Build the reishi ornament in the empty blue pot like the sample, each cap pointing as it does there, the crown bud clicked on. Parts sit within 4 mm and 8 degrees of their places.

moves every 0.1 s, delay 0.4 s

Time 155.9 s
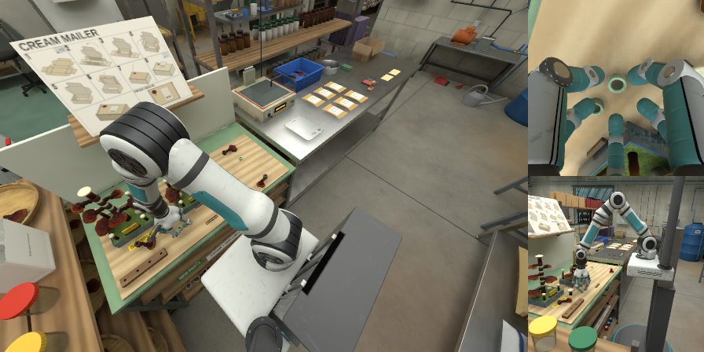C555 R401701322500600500463500593048t500468647i530490646m519526646r481526647l470490647e454553304

R500502500t500503500i498500500m499498500r502498500l502501500
R500506501t500506500i496501500m497496500r503496500l505502500
R500511501r503496500
R501515500t500505500i495502500m497496500r503495500l506502500
R502513500t500507500i493502500m496494500r504494500l507502500
R502508500i491503500m494492500l509503500
R501503500t500506500i491503500m497496500r504495500l505502500
Rt500505500i495502500m497496500r504495500l505502500
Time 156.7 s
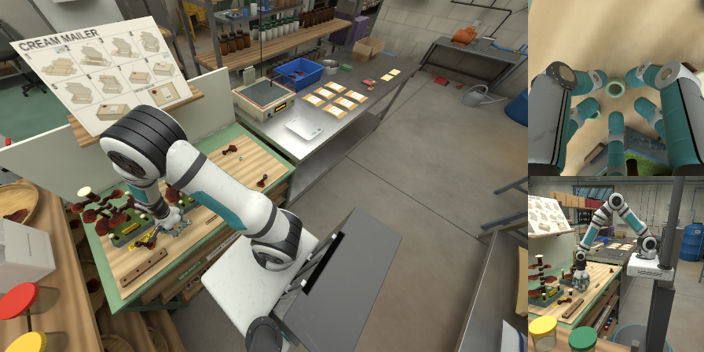C555 R401705322500600500463500593038t500474647i527491646m516522647r484522647l475492647e451556305

Rt500502499i499500499m499498499r502498499l502501499
Rt500504498i495501497m496494497r504495497l507502497
Rt500507496i491503495m494492495r505492494l510503495
hold
Rt500506497r504493496l508502496
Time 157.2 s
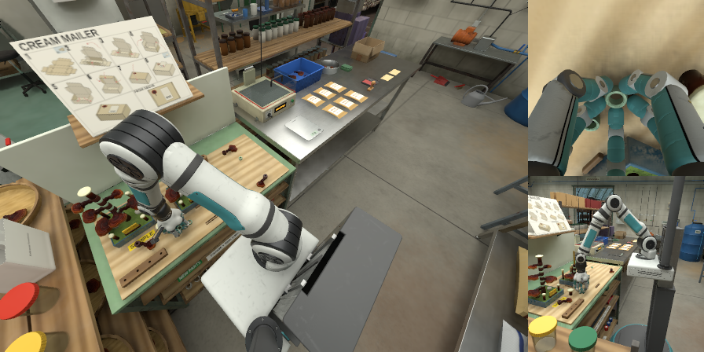C555 R401708322500600500463500593022t500481647i518494647m512516647r489516647l482495647e450557306

Rr504494497
hold
Ri493502496
hold
R501493501
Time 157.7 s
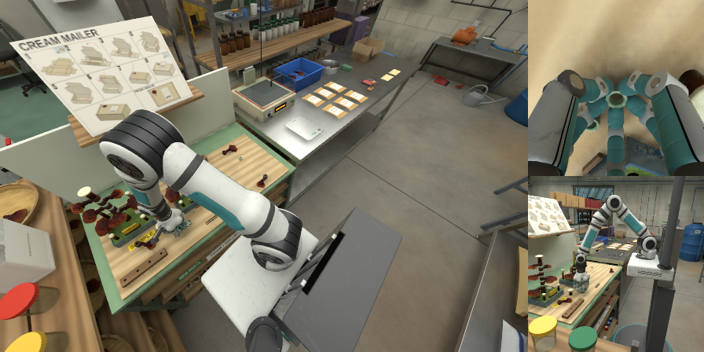C555 R401708322500600500463500593020t500482646i517495646m511514646r489514646l484495646e450557306

R501485502
R502472505500499501500
R502461509
R502452514500499500500
R501448517
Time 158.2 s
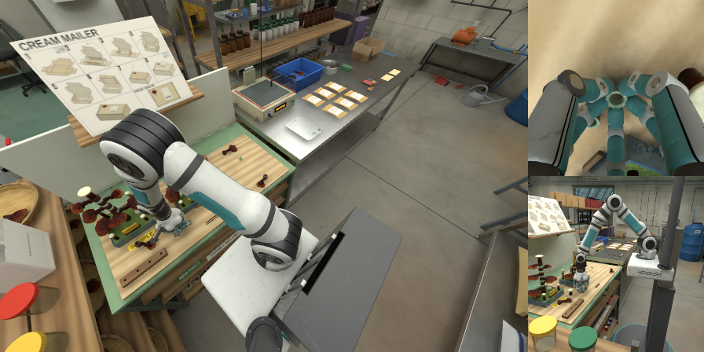C555 R401705323500600500463500593020t500482646i517495645m511514646r489514646l484495646e452555305

R501446519500499499500
R501447519500498499500
R502448520
R502448520500499500500i493501497r505495496
R502448522500499500500
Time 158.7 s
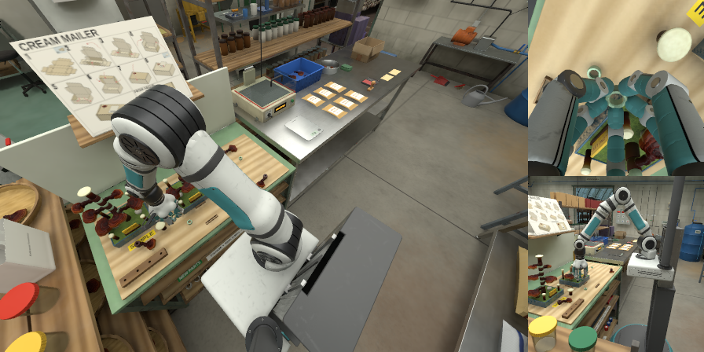C555 R401680330500600500461500592020t500482646i517495645m511514646r489514646l484495646e466544303

R501449523
R502451526500499500500
R502453530500499500500
R502459536500499499500
R502467541500499499500
